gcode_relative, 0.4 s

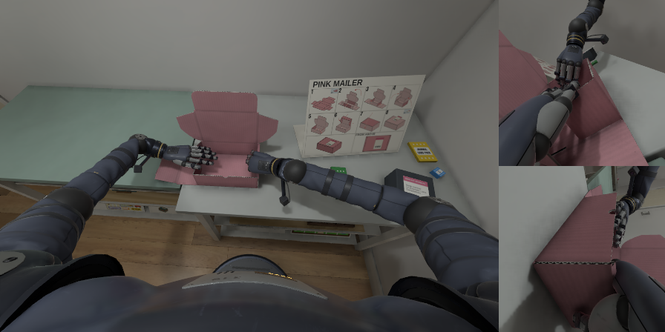R 519 -5 830, 66 4 -75, 0 100 6, 4, tips 11 37 122, 21 55 123, 4 56 123, -12 57 120, -28 58 109. L 489 238 811, -8 -47 -88, -6 88 -47, 27, tips 50 -105 75, 26 -141 100, 4 -153 102, -17 -145 97, -41 -123 85. Base. Head 4 58. Camera 110 0 1459, 53 4 -84, 6 -100 0

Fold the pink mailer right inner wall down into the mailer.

T1 G91 G1 X0.0 Y0.0 Z0.0 A0.0 B0.0 C0.0 S0.1
T1 M100 (thumb) -1.5 -6.4 4.2
T1 M100 (index) 0.4 4.1 2.4
T1 M100 (middle) -0.2 2.2 0.8
T2 G91 G1 X0.0 Y0.0 Z0.0 A0.0 B0.0 C0.0 S33.7
T2 M100 (thumb) 0.2 -0.2 -1.0
T2 M100 (little) 1.1 -0.5 -0.6
